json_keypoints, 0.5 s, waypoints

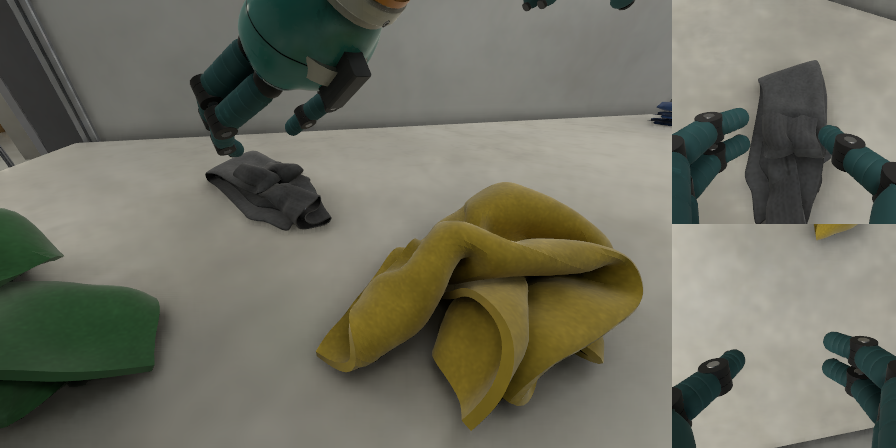R 489 -232 1002, 9 1 -100, 1 100 1, 60, tips 0 -39 145, 12 38 147, -12 38 146. L 441 70 887, 60 53 -60, 66 -75 1, 53, tips 0 36 146, 12 -35 146, -12 -34 147. Base. Head 0 32. Camera 186 0 934, 85 0 -53, 0 -100 0
{"right": {"points": [478.1, -233.0, 1121.2, 488.5, -271.5, 1001.1, 489.4, -191.6, 1002.2], "thumb": [0.0, -39.1, 145.3], "index": [11.5, 38.0, 146.6], "middle": [-11.5, 37.8, 146.4]}, "left": {"points": [368.7, 7.1, 958.4, 465.1, 43.0, 886.7, 416.6, 97.9, 886.3], "thumb": [0.0, 35.9, 145.6], "index": [11.5, -34.6, 146.5], "middle": [-11.5, -34.4, 146.5]}, "base": [0.0, 0.0, 0.000], "head": [-0.001, 0.560]}

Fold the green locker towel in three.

{"right": {"points": [478.3, -232.9, 1121.3, 488.6, -271.7, 1001.4, 489.7, -191.7, 1002.3], "thumb": [0.0, -39.6, 145.3], "index": [11.5, 38.3, 146.6], "middle": [-11.5, 38.4, 146.4]}, "left": {"points": [388.7, 38.9, 1021.7, 467.7, 56.1, 925.2, 419.5, 115.0, 926.3], "thumb": [0.0, 36.6, 145.6], "index": [11.5, -35.5, 146.5], "middle": [-11.5, -36.2, 146.5]}, "base": [-0.1, 0.0, 0.000]}
